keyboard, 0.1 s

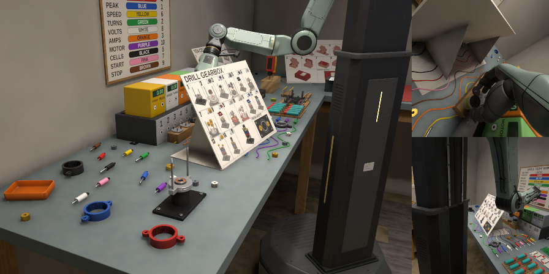R 0 323 1386, -18 98 4, -21 0 -98, 53, tips 20 20 149, 30 92 150, 8 92 150, -13 48 80. Base. Camera 443, 0 34 94, 100 -1 0

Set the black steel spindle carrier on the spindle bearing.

> a7 f2 s3
